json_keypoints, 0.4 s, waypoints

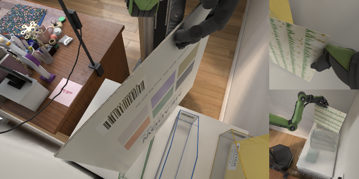R 650 -348 645, 50 -78 -37, 84 54 0, 0, tips 16 42 124, 22 54 125, 6 53 125, -10 43 56. Camera 777 -441 794, -45 9 -89, 35 93 -8
{"arm": {"points": [589.3, -254.3, 689.3, 641.5, -353.5, 645.1, 658.3, -342.6, 645.1], "thumb": [15.7, 41.9, 124.0], "index": [22.4, 54.3, 125.2], "middle": [5.7, 52.7, 125.2], "ring": [-10.0, 42.8, 55.6]}}

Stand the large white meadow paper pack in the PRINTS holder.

{"arm": {"points": [570.5, -274.9, 646.6, 616.9, -378.1, 605.3, 634.3, -368.2, 604.9], "thumb": [16.7, 76.9, 104.0], "index": [19.7, 37.1, 117.1], "middle": [4.5, 34.4, 114.1], "ring": [-9.9, 42.0, 56.1]}}
